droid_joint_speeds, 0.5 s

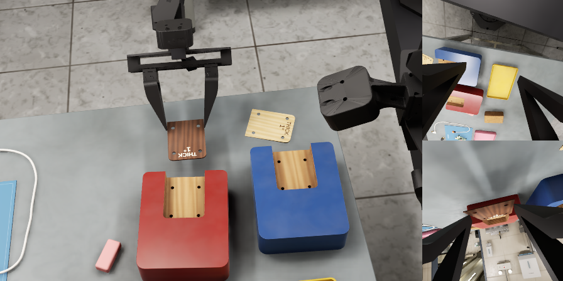R joints 23 42 68 54 63 -94, 536 -112 59, -5 76 -64, -100 -7 0, 55. L joints 61 15 65 -1 101 62, 269 96 236, 1 0 -100, -3 100 0, 66. Camera 450 473 810, 5 -59 -81, -100 -2 -5

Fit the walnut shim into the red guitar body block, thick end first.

[0.06, -0.03, 0.07, 0.02, -0.16, 0.07, 0.21, 0.00, 0.00, 0.00, 0.00, 0.00, 0.00, 0.00]
